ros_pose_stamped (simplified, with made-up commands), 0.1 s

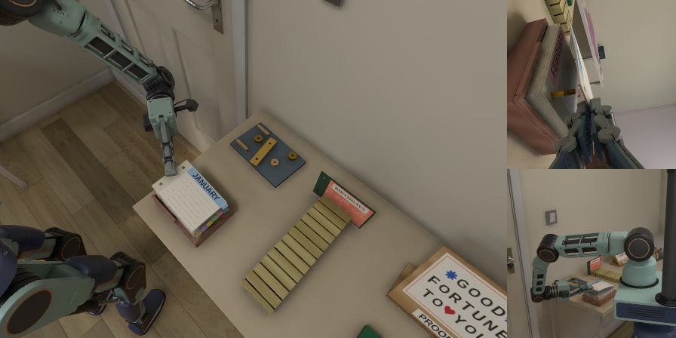R 318 -280 90, -82 -56 -9, -5 -9 99, 2. Base. Camera 56 -579 676, 49 17 -86, 35 -94 2
pose: {position: {x: 0.3177, y: -0.2803, z: 0.0903}, orientation: {x: 0.663, y: -0.327, z: -0.328, w: 0.588}}
gripper: {position: 0.0016}
base: {forward: 0.0000, left: 0.0000, turn_left: 0.000}

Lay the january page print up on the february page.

pose: {position: {x: 0.3175, y: -0.2813, z: 0.0863}, orientation: {x: 0.663, y: -0.328, z: -0.327, w: 0.588}}
gripper: {position: 0.0000}
base: {forward: -0.0001, left: -0.0001, turn_left: 0.000}
